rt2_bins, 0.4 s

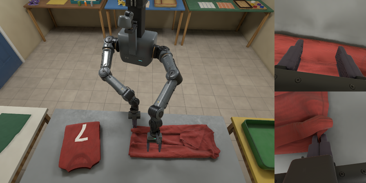R 598 184 811, 54 21 -82, 30 -95 -4, 5. L 754 379 877, 48 14 -87, 29 -96 1, 68. Base. Camera 1141 398 1937, -61 -21 -76, -33 95 0

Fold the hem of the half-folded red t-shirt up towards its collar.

0 123 147 128 128 128 130 243 128 128 128 128 128 128 70 131 113 126
